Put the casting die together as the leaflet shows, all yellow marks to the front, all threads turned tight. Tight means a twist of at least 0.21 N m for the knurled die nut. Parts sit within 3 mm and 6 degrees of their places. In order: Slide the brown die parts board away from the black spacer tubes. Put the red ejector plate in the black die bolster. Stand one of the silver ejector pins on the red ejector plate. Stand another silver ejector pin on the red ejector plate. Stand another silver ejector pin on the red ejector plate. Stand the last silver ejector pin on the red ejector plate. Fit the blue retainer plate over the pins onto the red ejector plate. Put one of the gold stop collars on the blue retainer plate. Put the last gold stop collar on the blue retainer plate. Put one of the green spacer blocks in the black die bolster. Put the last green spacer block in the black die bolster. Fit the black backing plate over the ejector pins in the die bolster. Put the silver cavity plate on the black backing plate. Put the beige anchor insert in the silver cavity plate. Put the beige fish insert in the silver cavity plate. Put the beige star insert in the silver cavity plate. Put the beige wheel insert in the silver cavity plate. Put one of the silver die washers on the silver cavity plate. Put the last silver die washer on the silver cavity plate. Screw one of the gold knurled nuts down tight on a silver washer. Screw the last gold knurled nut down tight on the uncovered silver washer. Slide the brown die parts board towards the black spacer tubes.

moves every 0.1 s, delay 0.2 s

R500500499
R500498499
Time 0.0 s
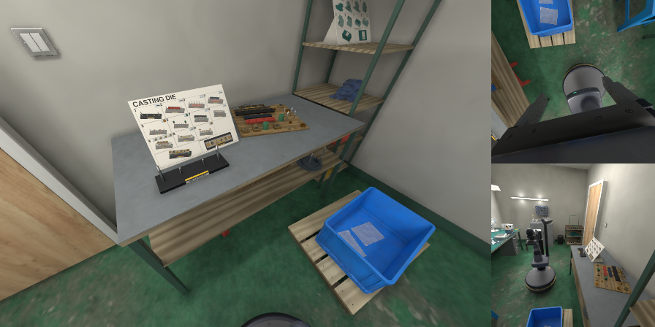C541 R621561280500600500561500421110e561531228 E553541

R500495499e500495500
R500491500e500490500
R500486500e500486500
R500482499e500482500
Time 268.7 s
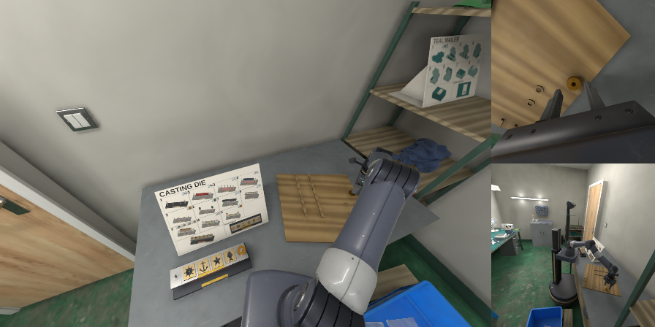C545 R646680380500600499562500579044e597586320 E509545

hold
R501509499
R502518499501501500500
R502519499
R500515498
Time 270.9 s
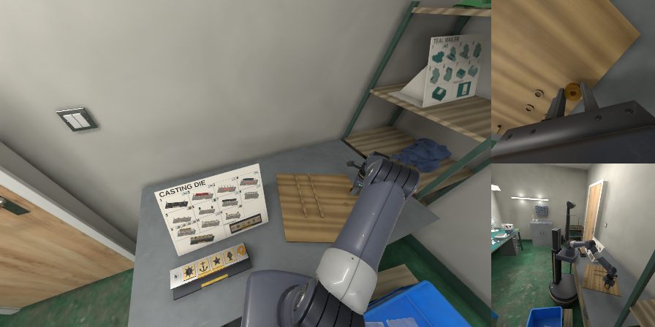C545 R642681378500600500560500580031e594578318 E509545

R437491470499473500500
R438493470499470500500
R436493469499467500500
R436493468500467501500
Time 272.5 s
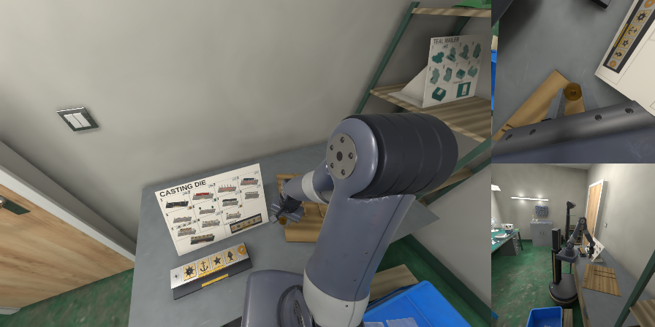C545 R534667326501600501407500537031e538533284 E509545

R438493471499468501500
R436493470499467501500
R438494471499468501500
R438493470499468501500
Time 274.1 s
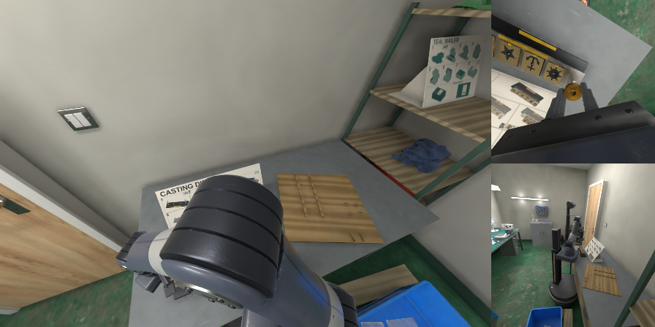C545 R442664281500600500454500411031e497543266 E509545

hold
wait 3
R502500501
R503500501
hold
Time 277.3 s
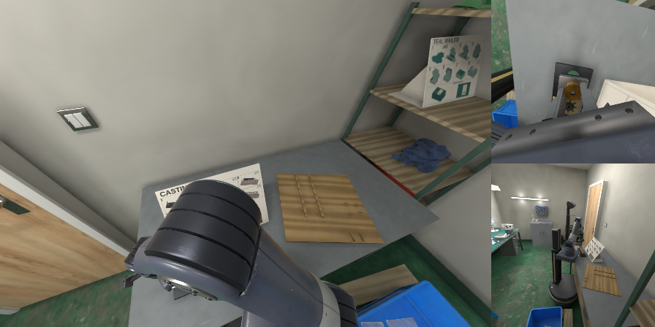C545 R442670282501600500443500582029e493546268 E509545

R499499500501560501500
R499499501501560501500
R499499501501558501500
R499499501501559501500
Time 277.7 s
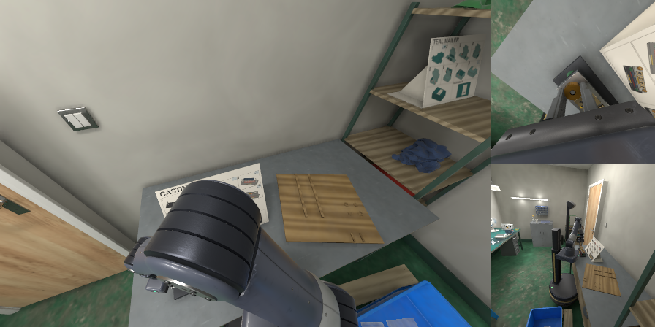C545 R442670281501600500529500596029e493546268 E509545

R499499502501559501500
R499499502501559500500
R499499502501559500500
R500499502501560500500
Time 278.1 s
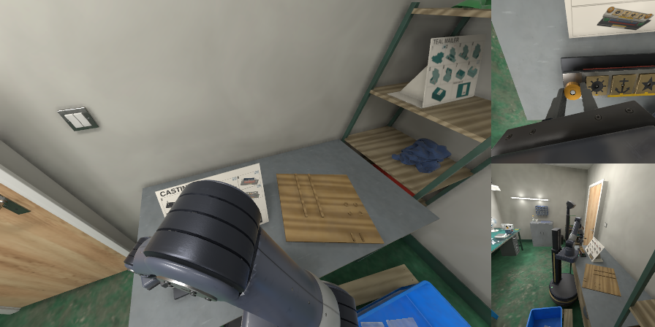C545 R442670281501600500593499537029e492546268 E509545

R500499502501560500500
R500499502501558500500
R501499502501558500500
R501499502501560500500
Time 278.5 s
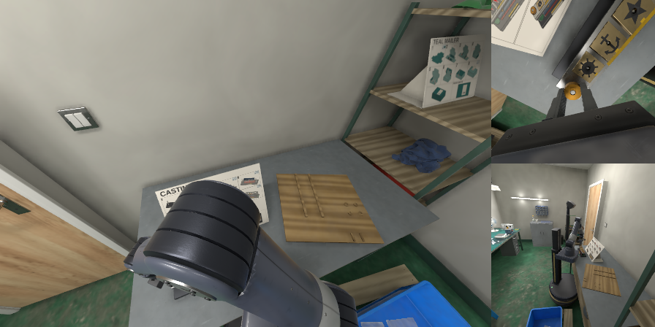C545 R442671281501600500587499450029e492546268 E509545

R501499502501559500500
R501499501501555500500
R502499501501535500500
hold
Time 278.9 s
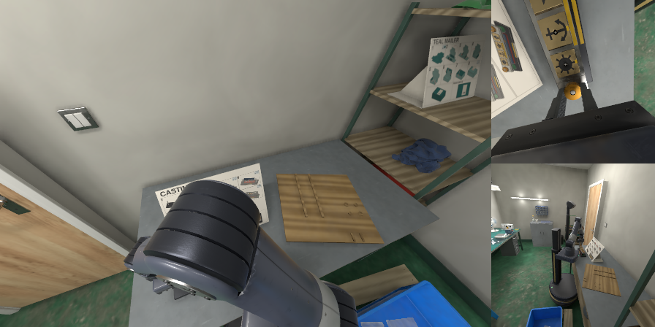C545 R442671281500600500516500401029e493546268 E509545

hold
hold
R502499501501475500511
R502499501501450500500
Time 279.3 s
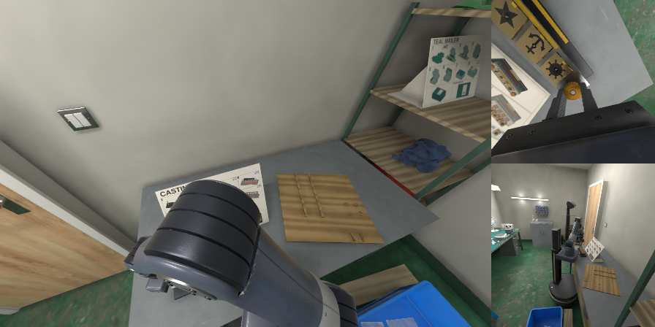C545 R442671281500600500496500400029e493546268 E509545

R501499500500441500500
R501500500500441499500
R501500500500441500500
R501499500500440500500
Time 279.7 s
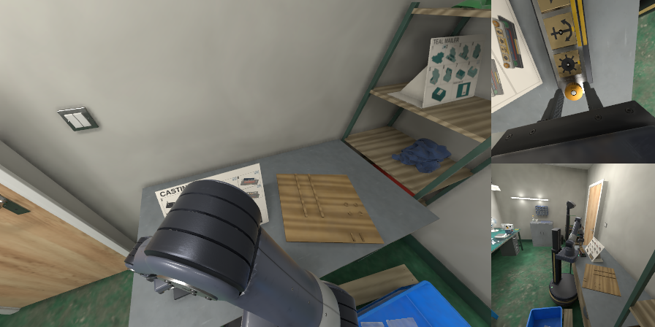C545 R442670282500600500561500421040e493546268 E509545

R501499500500440500500
R501499500500440500500
R501499500500441500500
R501499500500442500500
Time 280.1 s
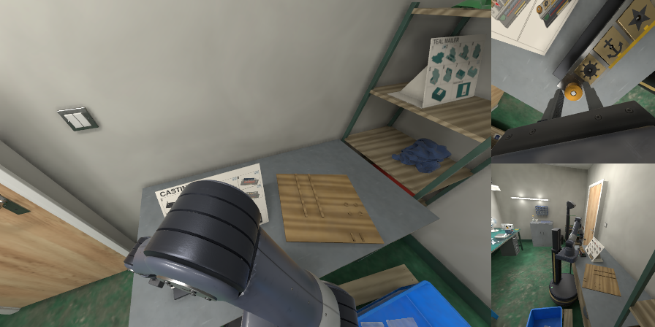C545 R442670282501600500600500500040e493546268 E509545

R501500500500440500500
R501500500500440500500
R501499500500441500500
R501499500500441500500
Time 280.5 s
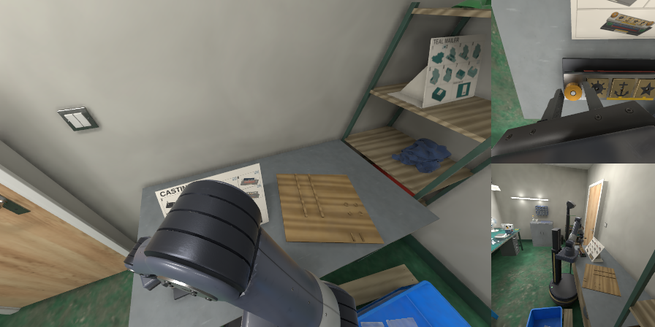C545 R442670282500600501563499578040e493546268 E509545

R501499500500440499500
R501499500500441499500
R501499500500442500500
R501499500500442500500
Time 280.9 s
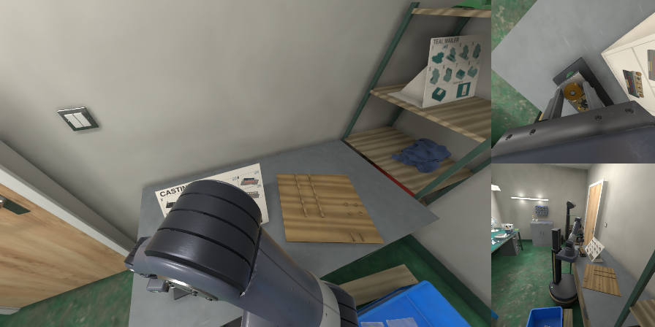C545 R442670282501600500477500597040e493546268 E509545

R501500500500440500500
R501500500500441500500
R501499501500440500500
R501499501500441500500
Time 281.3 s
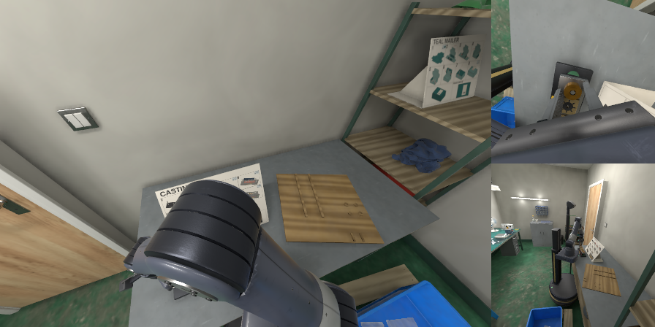C545 R442670282501600501410500544040e493546268 E509545

R501499500500441500500
R501499500500442500500
R501499500500440500500
R501500500500445500500
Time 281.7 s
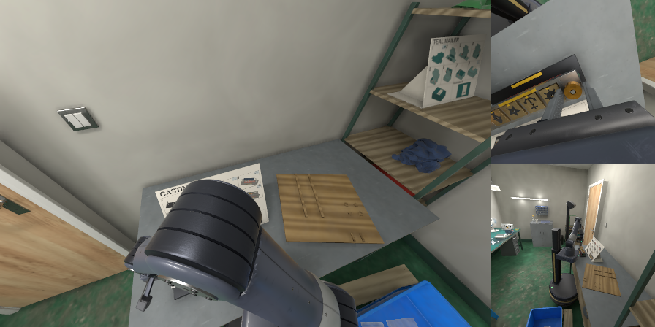C545 R442670282500600501410501457040e493545268 E509545

R501500500500465500500
R501499500500488500500
R501499500
hold
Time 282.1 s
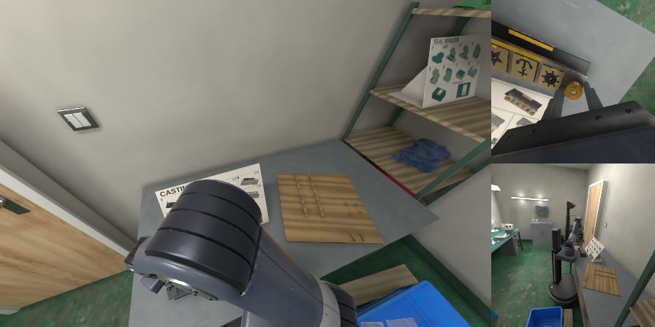C545 R442670282500600501454501411040e493545268 E509545

R501500500500505500460
R501500500500525500500
R501499500500547500500
R501499501500557500500
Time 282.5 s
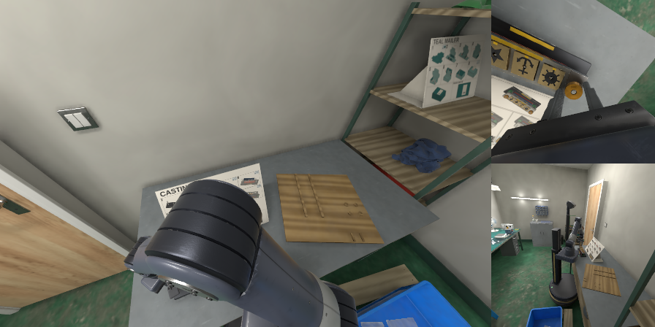C545 R442670282500600501447501415034e493545267 E509545

R501499501500560501500
R501499501500559501500
R501499501500559500500
R501499501500560500500
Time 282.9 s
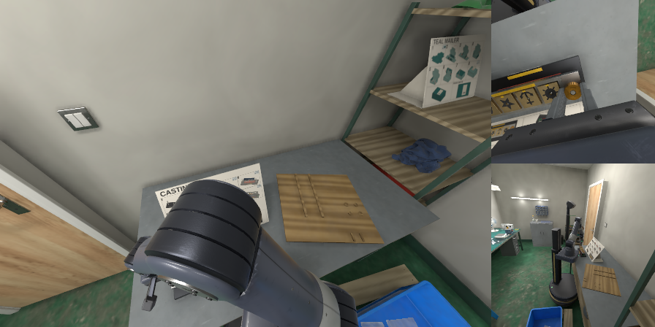C545 R442670282500600500401500484029e493545268 E509545

R501499501500559500500
R501499501501560500500
R501499501501559500500
R501499501500558500500
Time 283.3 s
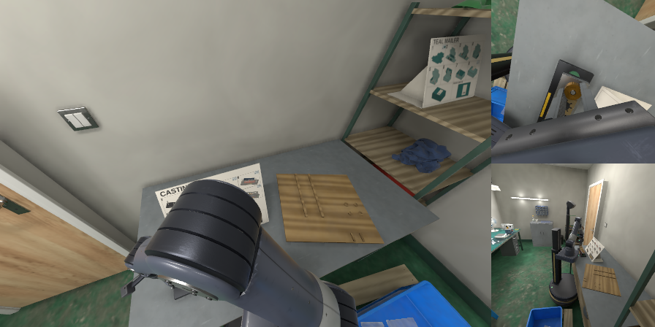C545 R442670282500600500427500568029e493545268 E509545

R501499501500559500500
R501499501501559500500
R501499501501559500500
R501499501501560500500
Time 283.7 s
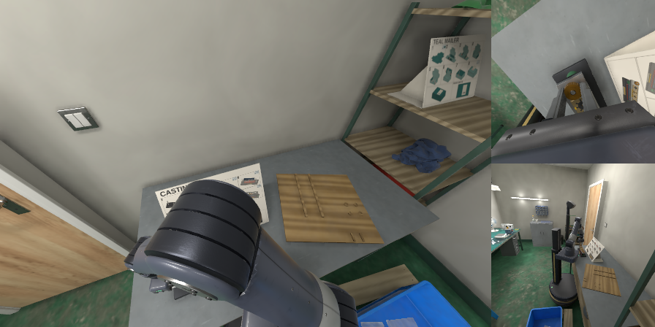C545 R442670282501600500506500600029e493546268 E509545

R501499501501559500500
R501499501501559500500
R501499502501559500500
R501499502501559500500
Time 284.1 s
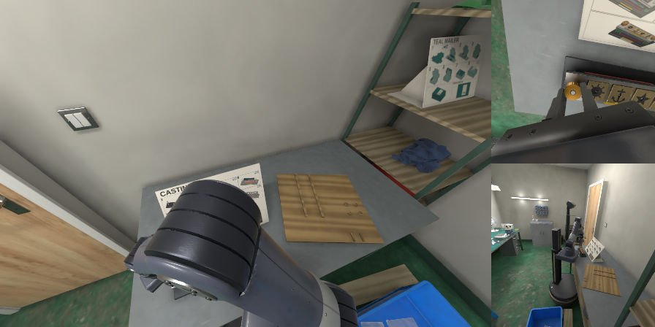C545 R442670281501600500582500557029e493546268 E509545

R501499502501560500500
R501499501501559500500
R501499501501559500500
R502499501500558500500
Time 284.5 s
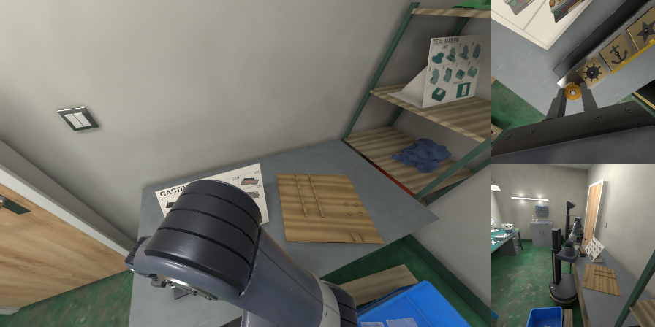C545 R442670282500600500595500470029e493546268 E509545

R502499501500559500500
R502499501501560500500
R502499501500556500500
R502499501500535500500
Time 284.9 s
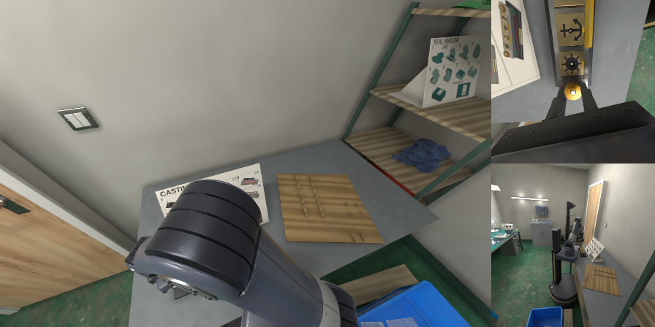C545 R442670282500600500537500407029e493545268 E509545

hold
hold
hold
R502499501500475500511
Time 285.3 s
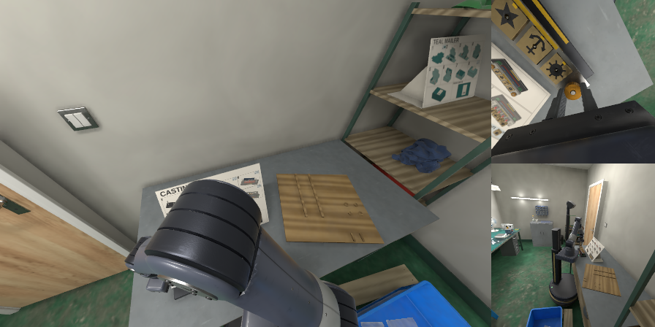C545 R442670282500600500496500400029e493545268 E509545

R502499501500450500500
R501499501500441500500
R501499500501440500500
R501500500501440500500
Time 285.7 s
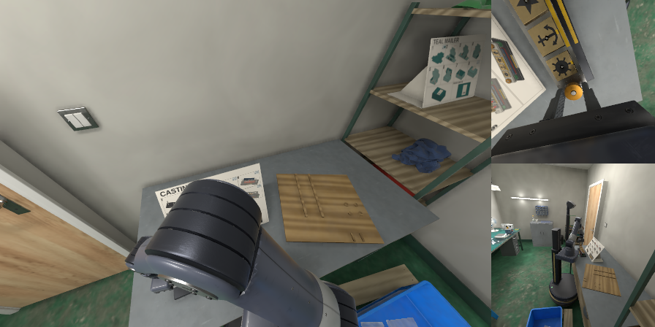C545 R442670282500600500542500409040e493545268 E509545

R501499500500441499500
R501499500500441499500
R501500500500442500500
R501500500500441500500
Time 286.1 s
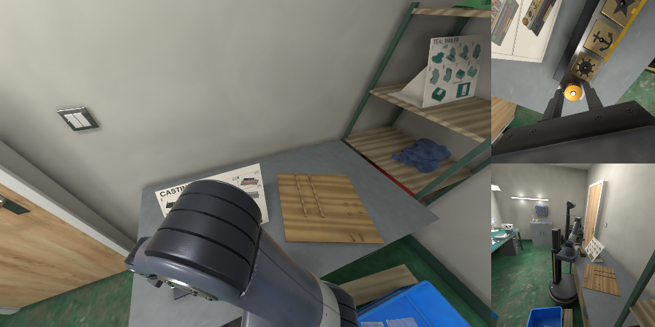C545 R442670282501600501597499477040e493545268 E509545

R501499500500440500500
R501499500500440500500
R501499500500440499500
R501499500500442499500
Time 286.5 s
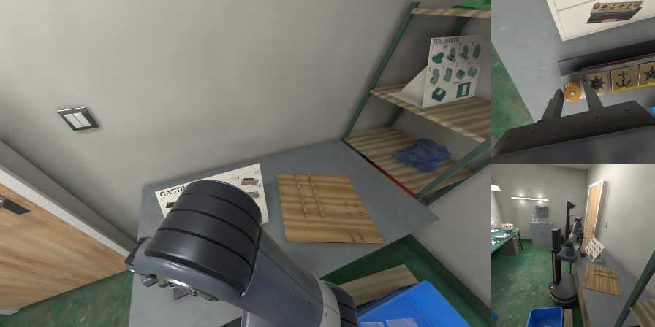C545 R442670282500600501578499562040e493545267 E509545

R500500500500441500500
R501499500500441500500
R501499500500440500500
R501499500500440500500
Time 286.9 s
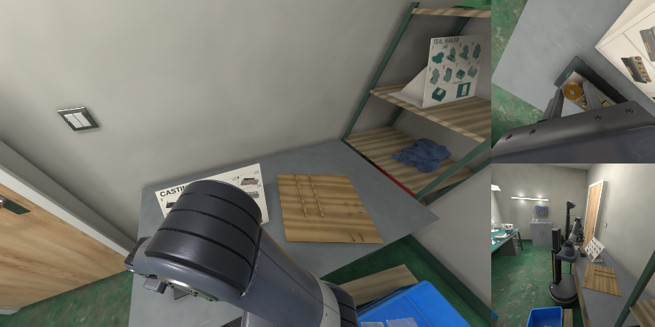C545 R442670282500600501501499600040e493545267 E509545

R501500500500441499500
R501500500500440499500
R501499500500441500500
R501499500500441500500
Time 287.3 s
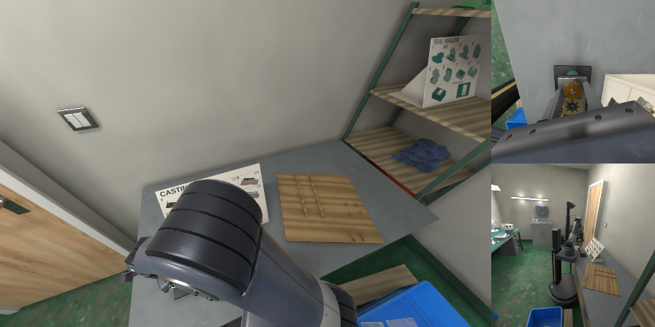C545 R442670282501600501422500563040e493545268 E509545

R501499500500442500500
R501499500500440500500
R501499500500441500500
R501500500500440500500
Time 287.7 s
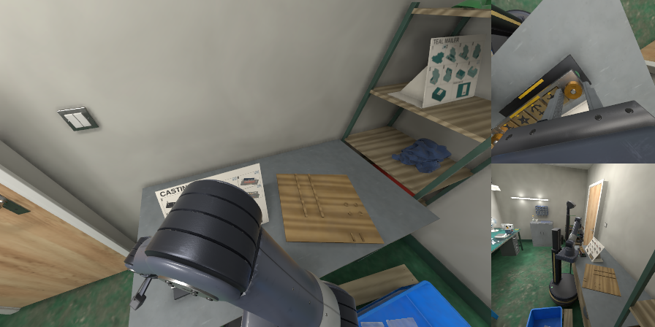C545 R442670282500600501402500479040e493545268 E509545

R501500500500444500500
R501499500500466500500
R501499500500488500500
hold
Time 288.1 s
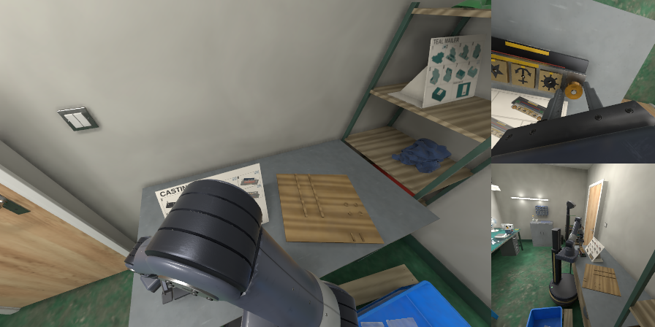C545 R442670282500600501450501413040e493545268 E509545

R500500500500500500500
R500499500500504500460
R501499500500525500500
R501499500500547500500
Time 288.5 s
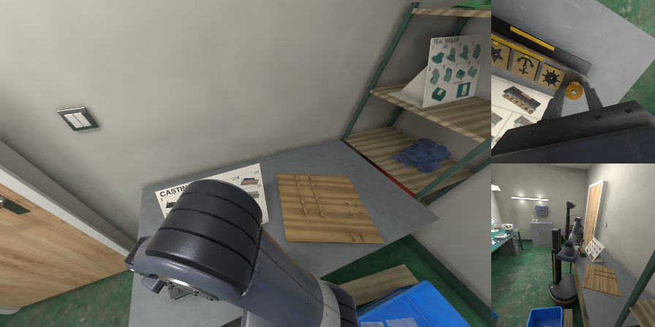C545 R442670282500600501453501412040e493545268 E509545

R501500501500557500500
R501500501500560501500
R501500501500559500500
R501500501500559500500
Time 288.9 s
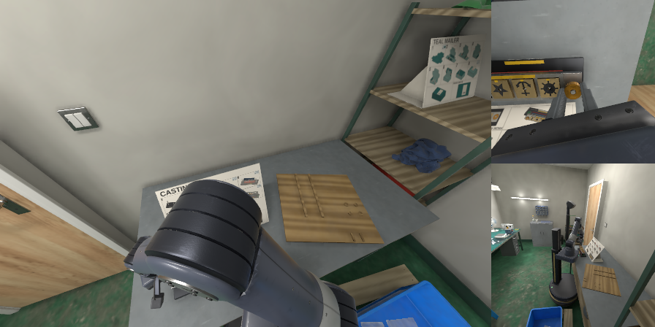C545 R442670282500600500407500462029e493545268 E509545

R501500501501559500500
R501500501501559500500
R501500501500560501500
R501500501500560500500
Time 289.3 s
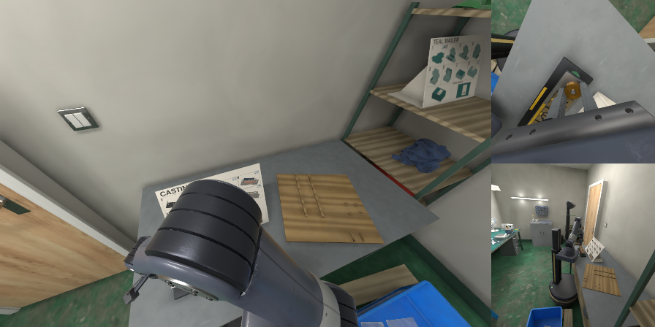C545 R442670282501600500413500549029e493545268 E509545

R501500501501559500500
R501500501501559500500
R501500501500559500500
R501500501501559500500
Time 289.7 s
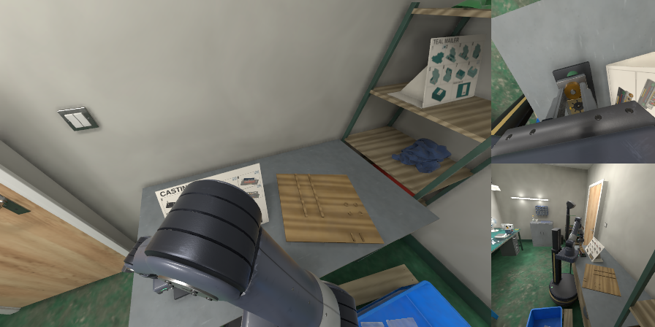C545 R442670282501600500485500599029e493545268 E509545

R501500501501559500500
R501500501501558500500
R501500501501560500500
R501500501501560500500
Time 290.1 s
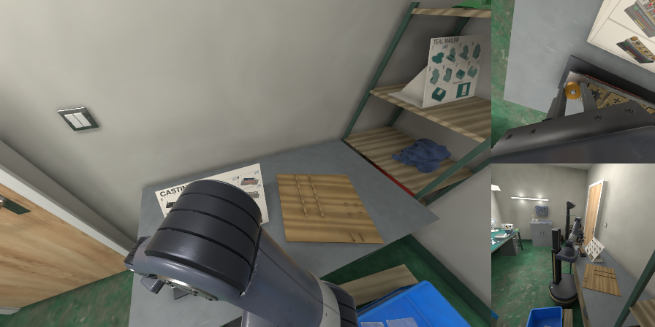C545 R442670282501600500567500574029e493545268 E509545

R501500501501558500500
R501500501501559500500
R501500501501559500500
R501500501501559500500
